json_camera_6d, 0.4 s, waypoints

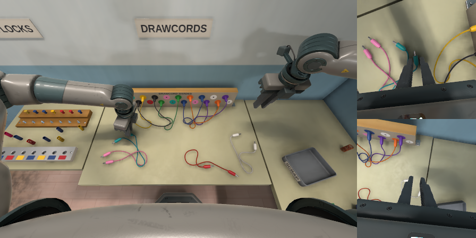R 332 -59 589, 0 38 93, 100 0 0, 20. L -244 60 710, -20 52 83, 17 -82 55, 20. Base. Head 0 56. Camera 664, 0 -56 -83
{"right": {"position": [0.332, -0.059, 0.589], "rotation": [-0.001, -0.926, 0.377, 1.000, -0.001, 0.002], "gripper": 0.020}, "left": {"position": [-0.244, 0.060, 0.710], "rotation": [-0.965, -0.249, -0.077, 0.167, -0.817, 0.551], "gripper": 0.020}, "base": [0.000, 0.000, 0.000], "head": [-0.001, 0.978]}

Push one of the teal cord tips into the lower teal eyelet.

{"right": {"position": [0.333, -0.059, 0.590], "rotation": [0.002, -0.928, 0.371, 1.000, 0.002, -0.001], "gripper": 0.020}, "left": {"position": [-0.243, 0.074, 0.728], "rotation": [-0.967, -0.239, -0.086, 0.155, -0.822, 0.548], "gripper": 0.020}, "base": [0.000, 0.000, 0.000], "head": [0.000, 0.978]}
